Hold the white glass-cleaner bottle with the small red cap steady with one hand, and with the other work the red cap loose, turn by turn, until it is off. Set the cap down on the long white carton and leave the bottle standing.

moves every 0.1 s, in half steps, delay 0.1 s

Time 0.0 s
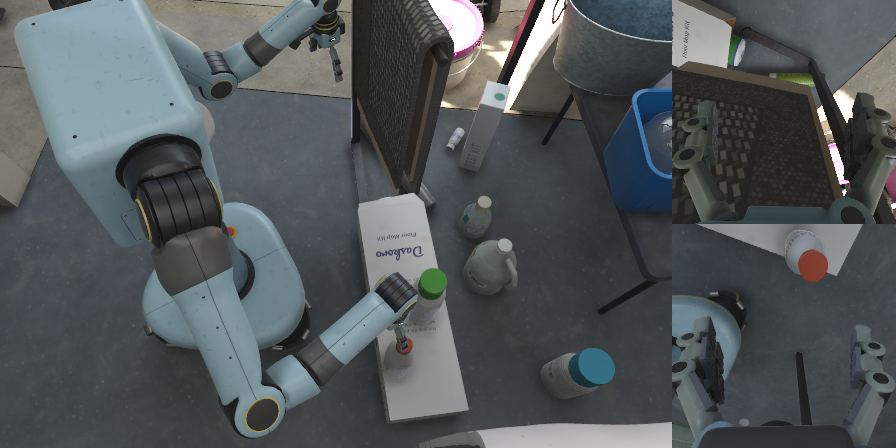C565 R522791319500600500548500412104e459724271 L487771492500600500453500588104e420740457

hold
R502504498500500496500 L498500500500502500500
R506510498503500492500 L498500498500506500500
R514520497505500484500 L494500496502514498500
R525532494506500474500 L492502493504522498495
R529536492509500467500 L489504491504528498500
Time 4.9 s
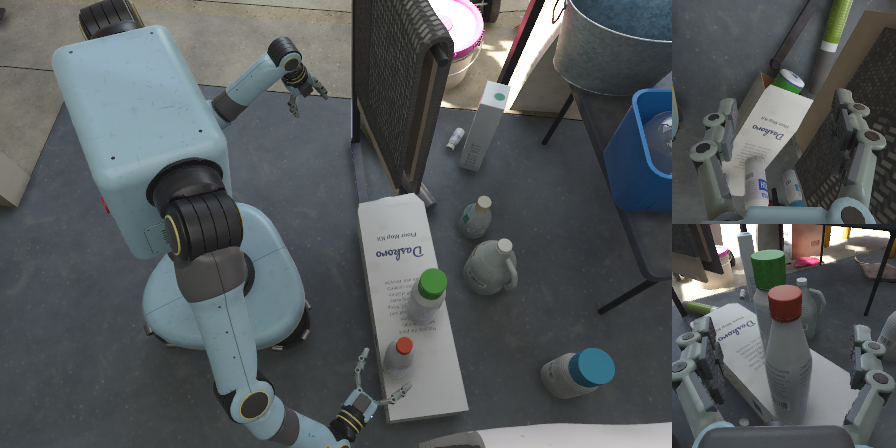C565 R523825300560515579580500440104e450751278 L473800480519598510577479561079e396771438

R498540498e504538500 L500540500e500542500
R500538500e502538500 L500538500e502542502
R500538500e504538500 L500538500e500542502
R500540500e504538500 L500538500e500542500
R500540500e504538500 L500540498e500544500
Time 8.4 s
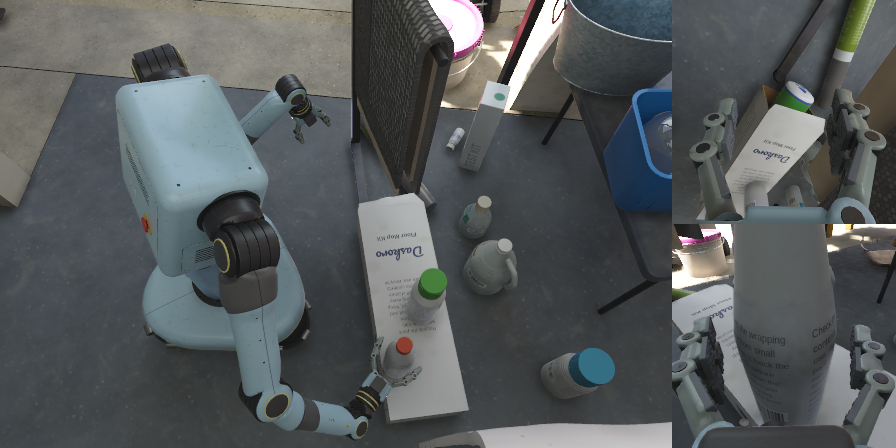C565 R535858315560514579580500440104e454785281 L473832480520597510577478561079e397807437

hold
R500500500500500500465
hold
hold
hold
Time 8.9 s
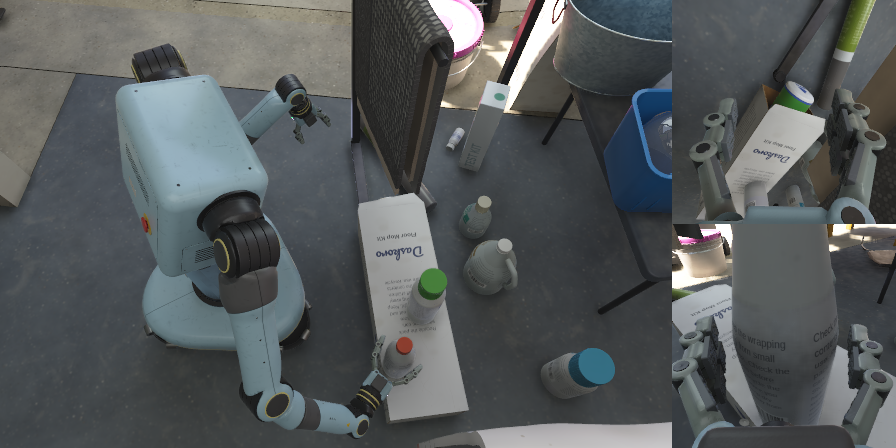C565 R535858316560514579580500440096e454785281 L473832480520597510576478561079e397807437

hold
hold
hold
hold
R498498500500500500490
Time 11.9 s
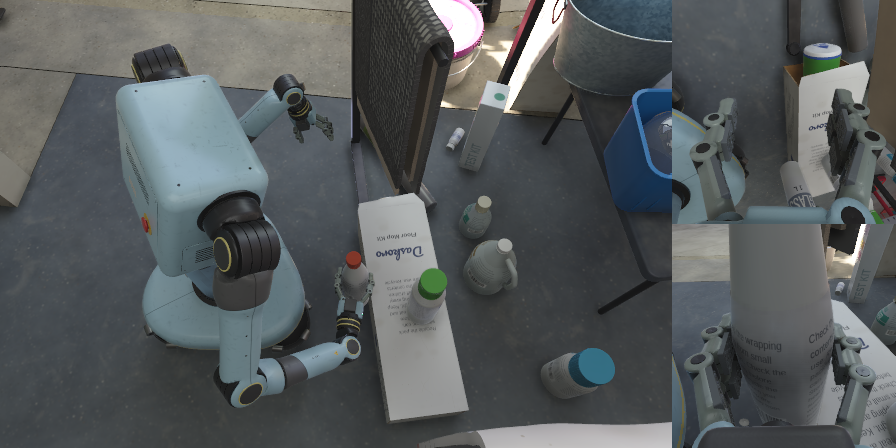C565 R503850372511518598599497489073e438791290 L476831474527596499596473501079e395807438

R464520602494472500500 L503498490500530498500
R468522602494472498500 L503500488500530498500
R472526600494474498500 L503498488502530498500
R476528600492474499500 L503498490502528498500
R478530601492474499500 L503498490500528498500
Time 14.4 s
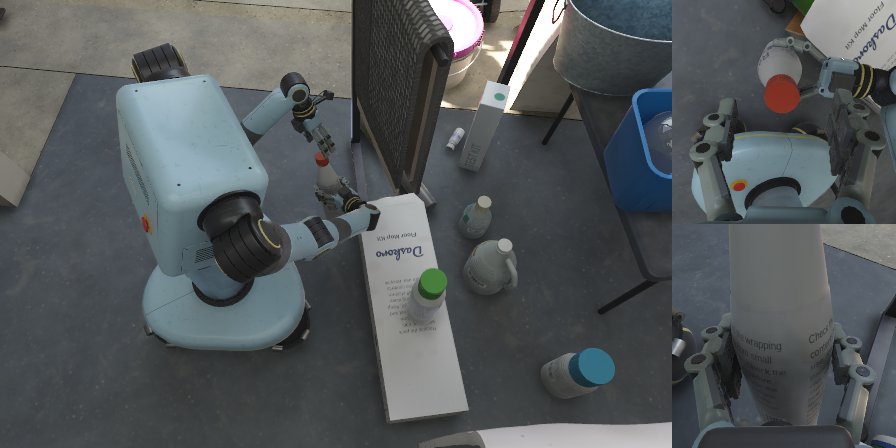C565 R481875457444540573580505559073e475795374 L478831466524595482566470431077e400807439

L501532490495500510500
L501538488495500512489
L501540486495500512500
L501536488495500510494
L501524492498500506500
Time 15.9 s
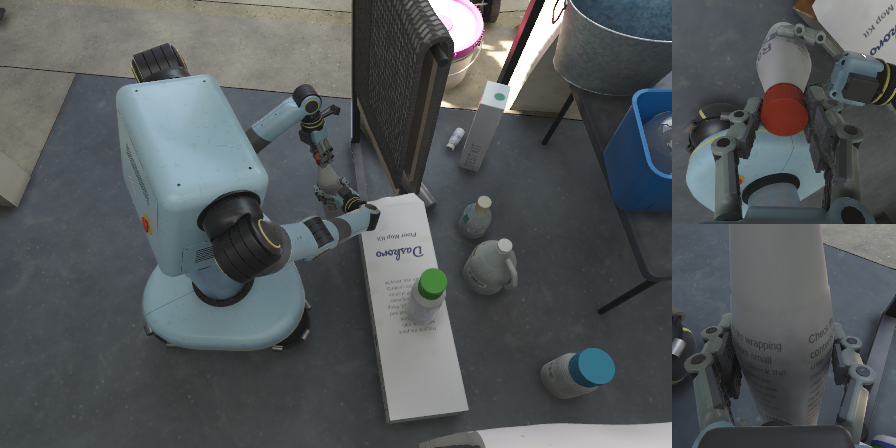C565 R481875457444540573580504559073e475795374 L479843462513596476569474433038e403806437

L500500500502500500490
hold
hold
hold
hold
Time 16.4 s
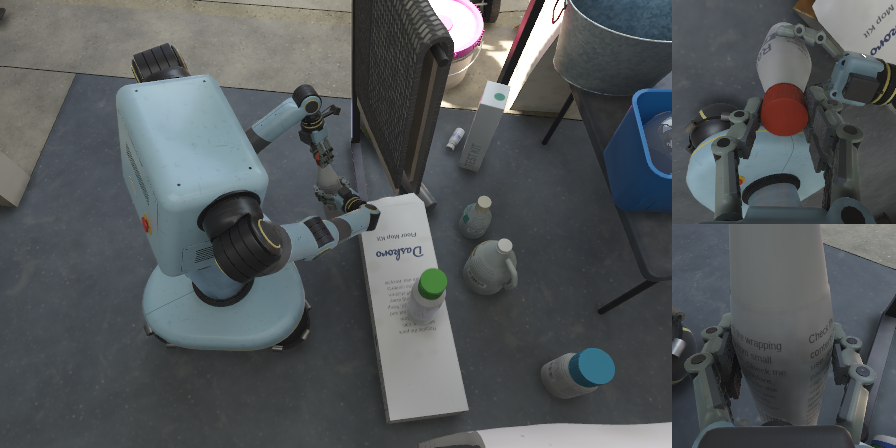C565 R481875457444540573580505559073e475795374 L479843462513596476569474432037e403806437

hold
L500498500495456512500
L500498500488412523500
L500498500488392527500
L498500500488392527500
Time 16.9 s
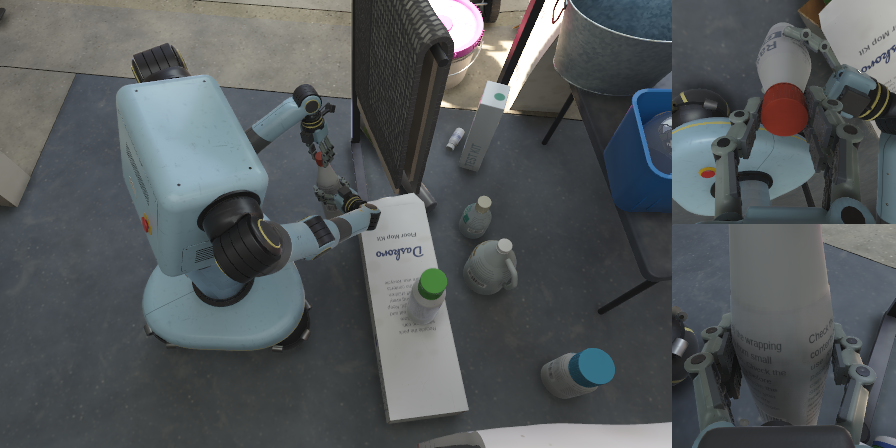C565 R481875457443540572580505560073e476795375 L479843462513596476588478458037e404806437

L498500500488392527500
L498500500486392529500
L498498500486394529500
L498498500486394529500
L498498500486394529500
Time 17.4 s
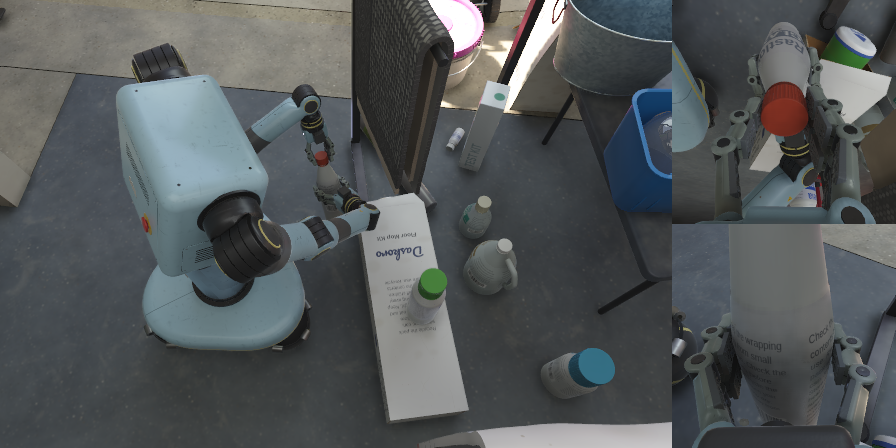C565 R481875457444540572580505559073e475795374 L479843462514596476584501554037e403806437

L496498500486394529500
L496498500486394529500
R504496498 L498498498484394529500
L498498498484394529500
L498498498484394527500
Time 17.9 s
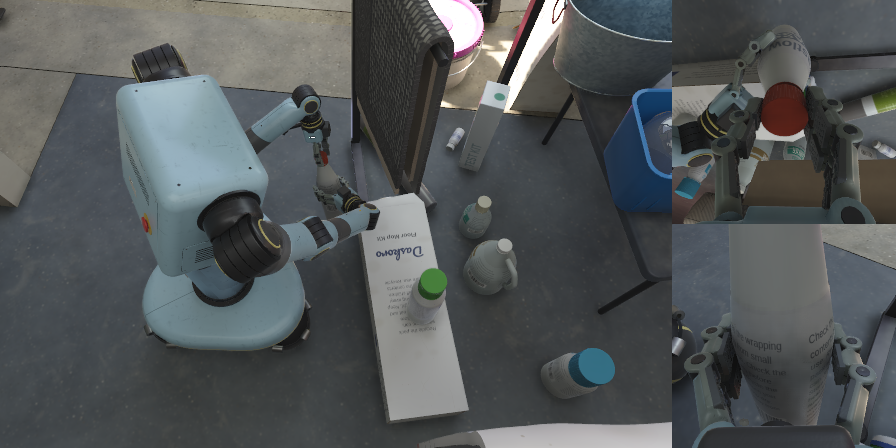C565 R481875457444541572580504560073e475795374 L479843462514596477500523597037e403806437

L496498498486392527500
L498498500486392527500
L498498500484394527500
L498498500484394527500
L498498498486394527500
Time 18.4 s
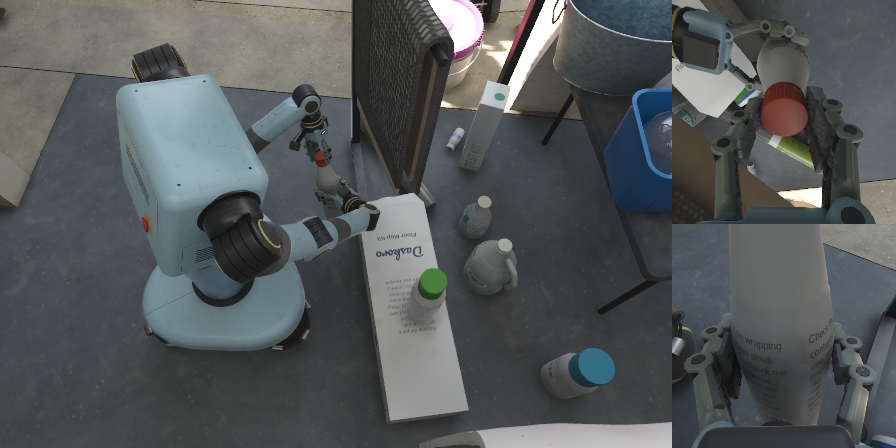C565 R481875457444540572580504560073e475795374 L479843462513596477415523547037e403806437

L498498498488400527515
L498498498491436517500
R504496500498500500500
hold
R500498500
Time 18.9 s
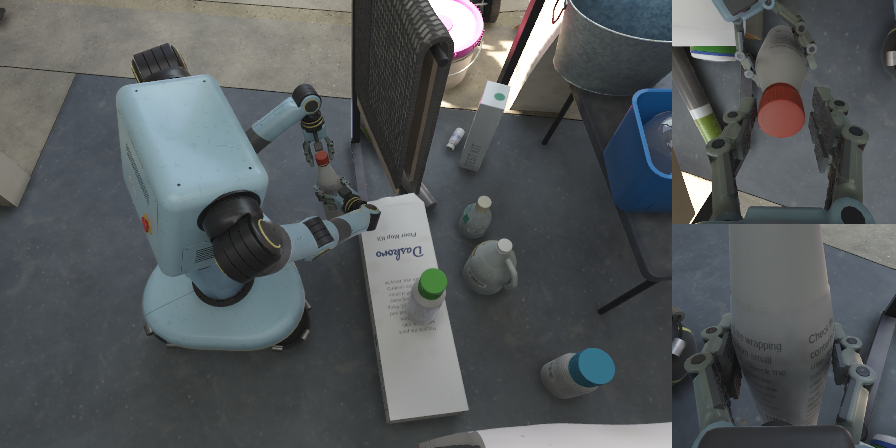C565 R482875457444540573580504559073e475795374 L479842462513596476402508481053e403806437

L500498500494500500500
L500498500486502497500
L500498500476502494500
L498496498468502494500
L498494498464504493500
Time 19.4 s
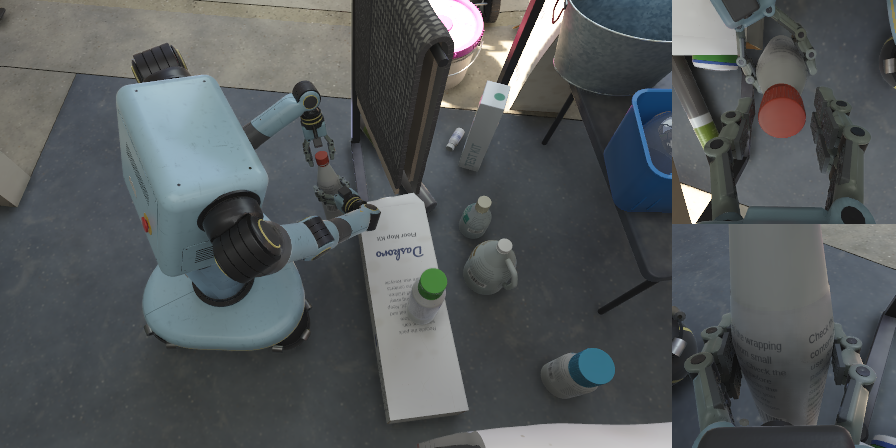C565 R481875457444540573580505559073e475795374 L479842462514593467402508481053e402807444

L498494498464504493500
L498494500464504493500
L498494500462502493500
L498494500463502491500
L500492500465502491500
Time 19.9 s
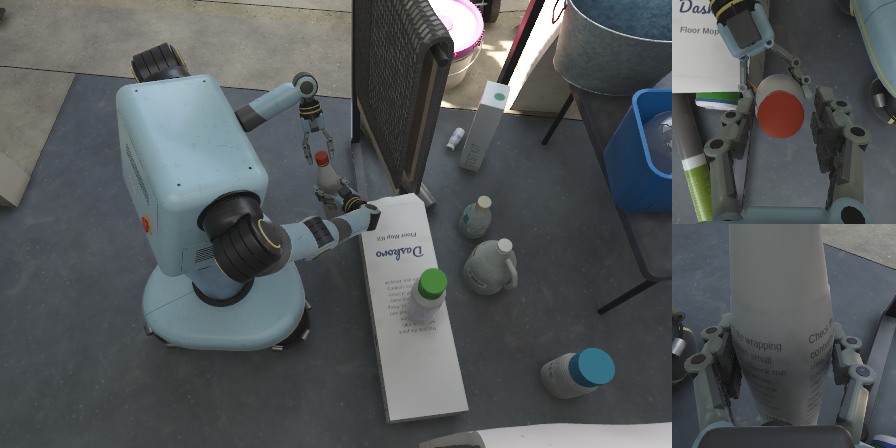C565 R481875457444540573580505559073e475795374 L479841462518577438402508482053e397805461

L500494500472502494500
L498496500482502497500
L498496500490500497500
hold
L500500500500500500500
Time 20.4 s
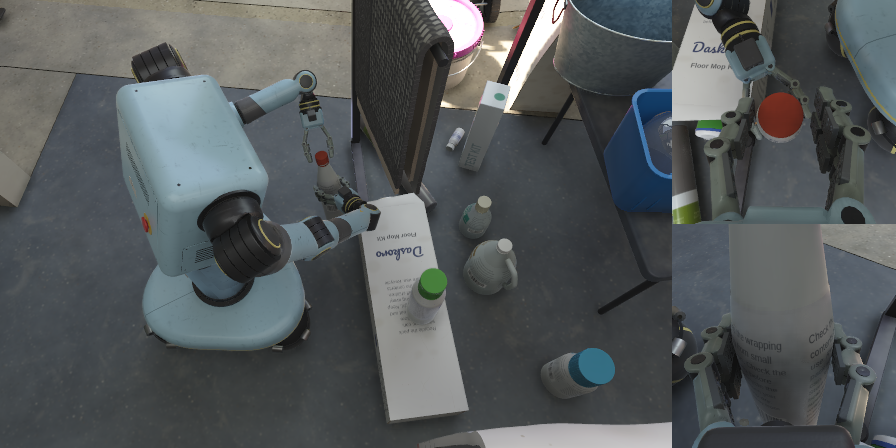C565 R481875457444540573580505559073e475795374 L479840462520560423402508481053e396804467

hold
hold
L502500500
L506502500500500500460
L504502500500500500460
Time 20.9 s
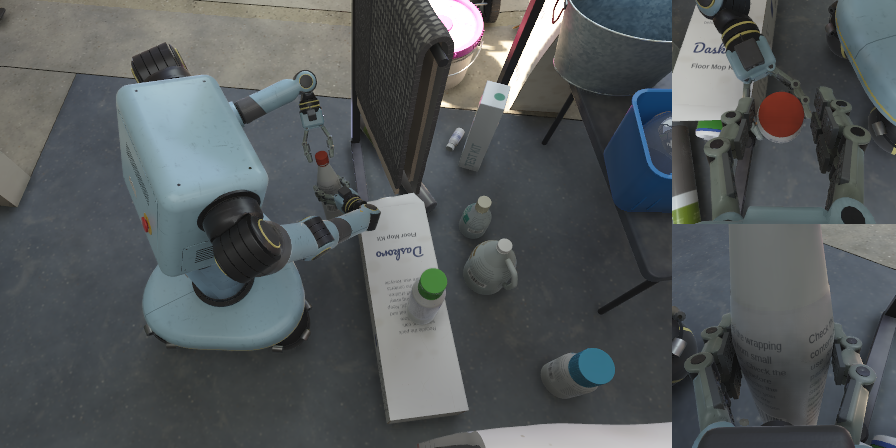C565 R481875457444540573580505560073e475795374 L479841462520560423402508481053e397804468

L500500498500500500460
L498500498500500500460
L500498500500500500490
L500498500500500500490
L500498500500498500490
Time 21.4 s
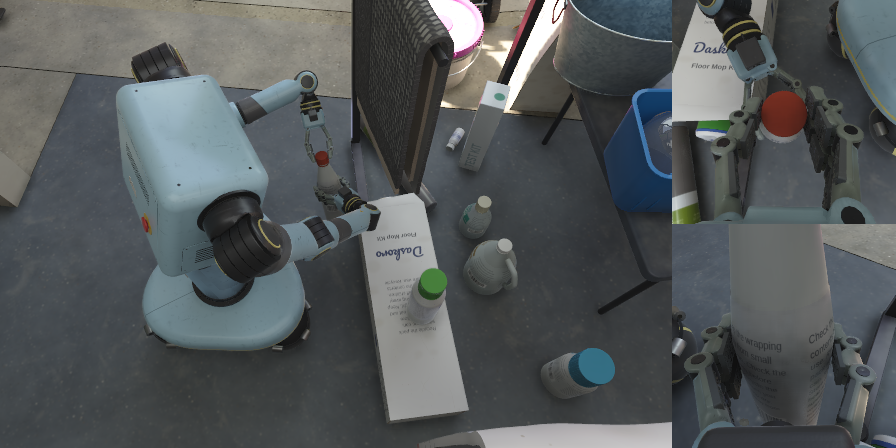C565 R481875456444540573580505559073e475795374 L479841462520560423402508481038e398804467

L500500498500484504500
L500498498498470506500
L500498500495464508500
L502498500495462510500
L502498498495462510500
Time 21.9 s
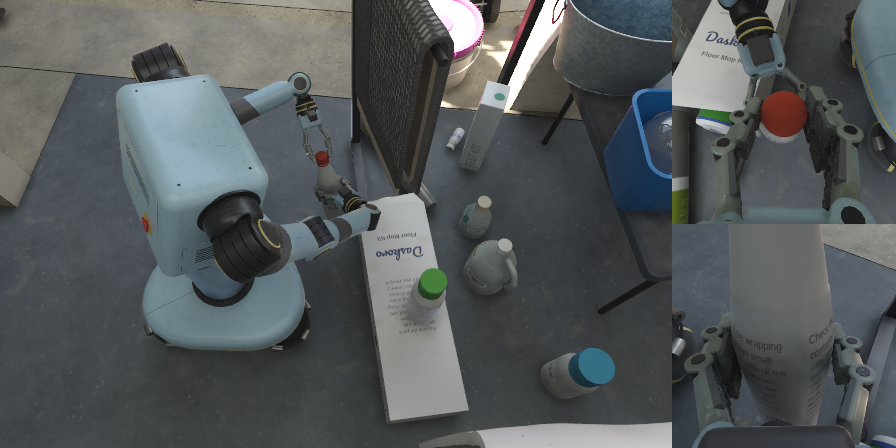C565 R481875457444540572580504560073e476795374 L479841462531560426407504464038e391804467

L500498500495464508500
L500500500495464508500
L500500500495462510500
L502498498495462510500
L502498498495464510500
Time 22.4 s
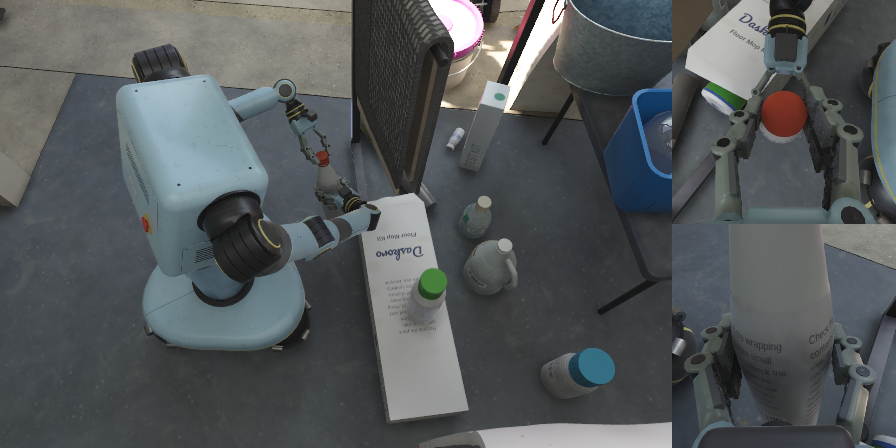C565 R481875456444540572580505560073e476795374 L480841462550560438425494434038e379803463

L500500500495464510500
L500500500495464508500
L500498500495462508500
L502498500495462510500
L502500500495464510500
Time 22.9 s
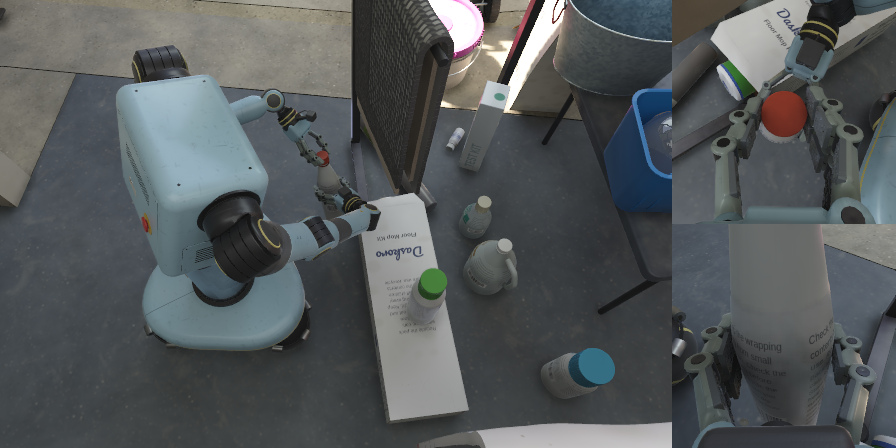C565 R481875456444540573580505559073e476795374 L480841462563562455452485413038e370802456

L500498500495466508500
L498494500498478504500
L498490500
L500492500
hold
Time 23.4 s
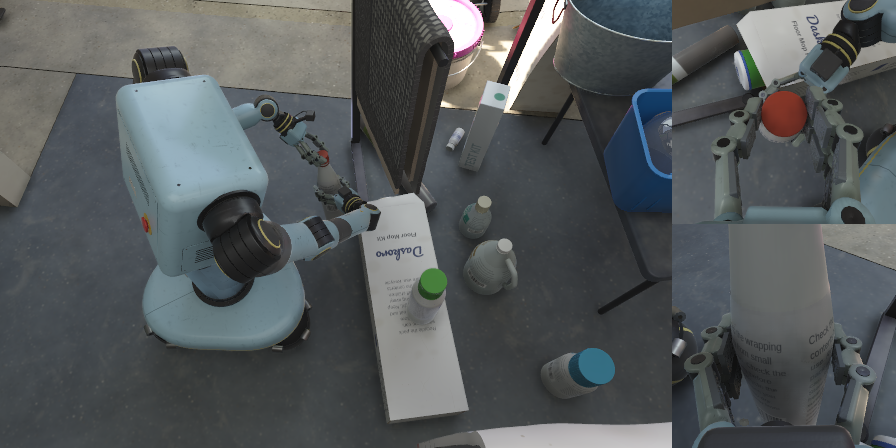C565 R481875456444540573580505560073e476795374 L480840463569565468475480405038e366802449

L500498500500500500500
hold
hold
L498492502
L498484502
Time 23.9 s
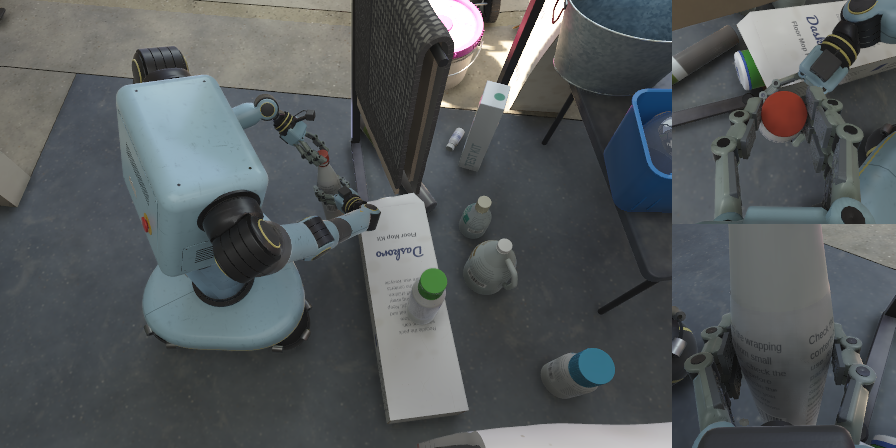C565 R481875457444540573580505559073e476795374 L480839463569565468475480405038e367802449

L496476504
L496470506
R505496492500502500500 L496472506
R507494483502504500500 L498480504
R511492463504508500500 L502490500500502500500
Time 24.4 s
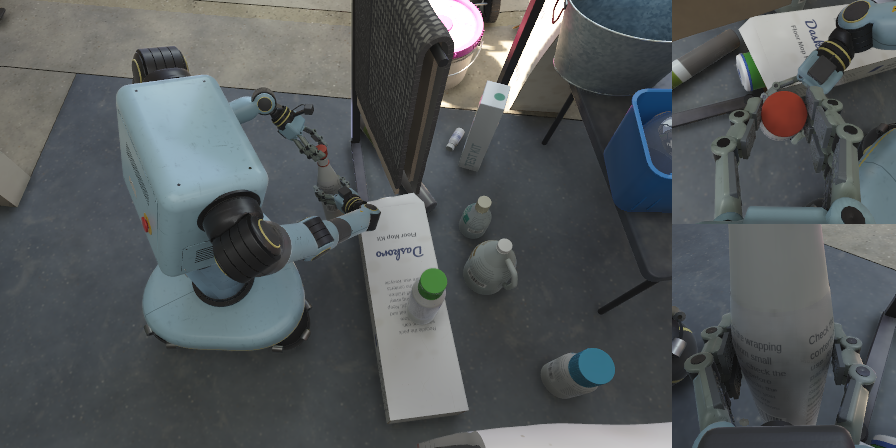C565 R482875456444540573580504559073e475796374 L479834464569565468475480405038e365801453

R516488447506510498500 L504498498
R518480425508516499500 L508506495502504500500
R518470415510520501500 L511510491504504500500
R517464405510522501500 L515516487504506500500
R517460403512524499500 L517522487504506500500
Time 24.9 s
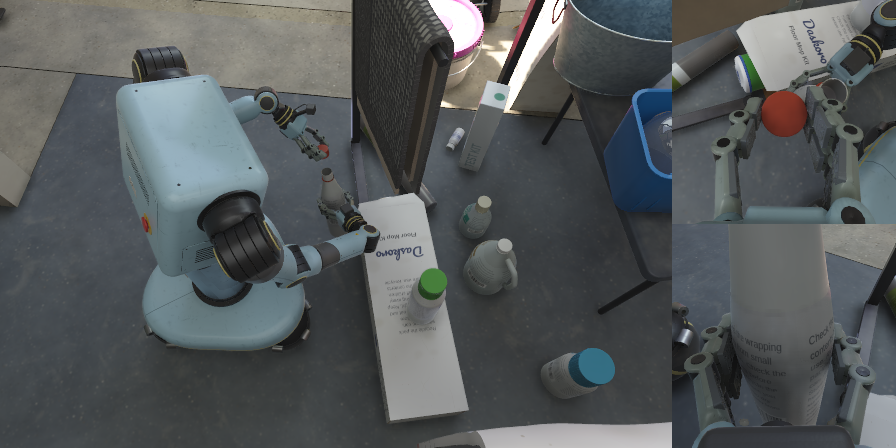C565 R486871440454536581587501549073e458805356 L481834463568566467472481406038e368802452

R516458401512524499500 L519530485504508502500
R516456401510526501500 L521536484504508502500
R520456401510526501500 L521546484506510500500
R522458401510526501500 L521552484506510500500
R526462402508528499500 L523560484506510502500
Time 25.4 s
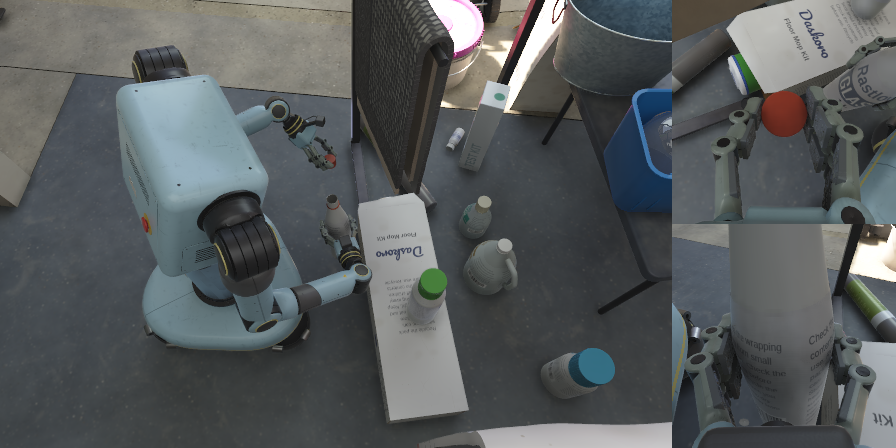C565 R490861414474529592596497528073e442806329 L486843459565567464465484408038e377805444

R529464402508528499500 L523564484506510502500
R532468400508528501500 L523566484508512501500
R536470398508530501500 L525566486508512501500
R540474399506530500500 L525564484508512503500
R544476401506528500500 L525564482508512503500
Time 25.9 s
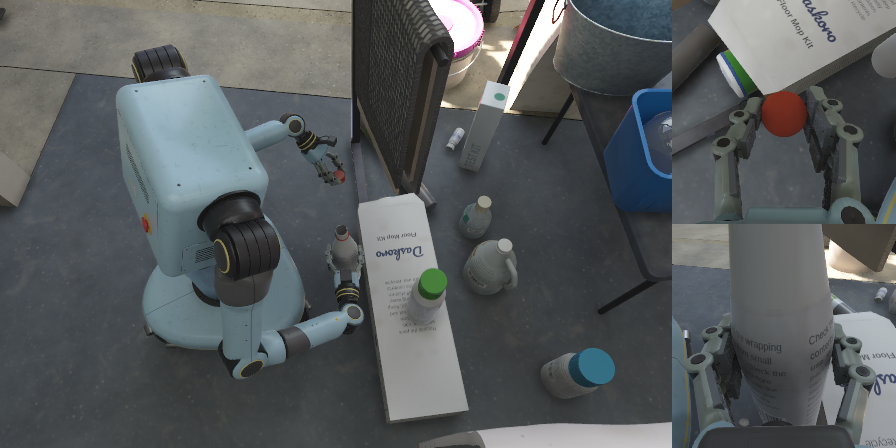C565 R497852387498522597600496503073e437798302 L493861454560570461455489411038e388807440

R548480401506528500500 L528562480508512501500
R552484400504528500500 L532560478506512500500
R554488400504528500500 L534556476508512503500
R556490402504526500500 L538552473508512503500
R558492402504526500500 L542546469508512503500
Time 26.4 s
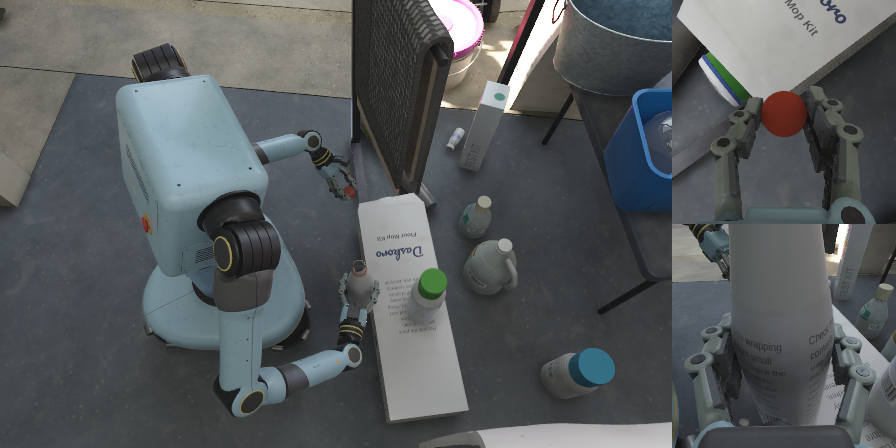C565 R509848361522518596598496479073e441785282 L501877448554574459445494417038e403807439

R560494402504526500500 L545542465508512503500
R562498402504526500500 L547534461508514503500
R563500405502526500500 L549530462508512501500
R565504405502526500500 L545524465506510500500
R563506409502526500500 L536520471504510502500
